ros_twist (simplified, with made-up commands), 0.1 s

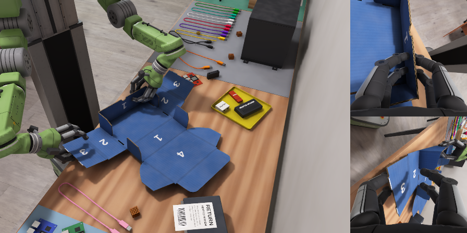R 470 -253 69, 4 77 -63, -2 63 77, 50, tips 19 -33 147, 18 33 146, -18 34 147, -18 -33 146. L 416 49 52, -26 -56 -79, -97 10 24, 0, tips 19 8 146, 18 -4 144, -18 -6 145, -18 7 145. Base. Camera 1150 -503 891, -47 51 -72, 71 70 3

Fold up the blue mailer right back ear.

right_twist: {linear: {x: -0.014, y: 0.129, z: 0.102}, angular: {x: 0.26, y: 0.04, z: -0.02}}
right_gripper: {position: 0.049}
right_thumb: {thumb_x: 0.000, thumb_y: 0.000, thumb_z: 0.000}
right_index: {index_x: 0.000, index_y: 0.000, index_z: 0.000}
right_middle: {middle_x: 0.000, middle_y: 0.000, middle_z: 0.000}
right_ring: {ring_x: 0.000, ring_y: 0.000, ring_z: 0.000}
left_twist: {linear: {x: -0.003, y: -0.016, z: -0.043}, angular: {x: 0.22, y: 0.00, z: 0.00}}
left_gripper: {position: 0.000}
left_thumb: {thumb_x: 0.000, thumb_y: 0.000, thumb_z: 0.000}
left_index: {index_x: 0.000, index_y: 0.000, index_z: 0.000}
left_middle: {middle_x: 0.000, middle_y: 0.000, middle_z: 0.000}
left_ring: {ring_x: 0.000, ring_y: 0.000, ring_z: 0.000}
cmd_vel: {linear: {x: 0.000, y: 0.000}, angular: {z: 0.00}}
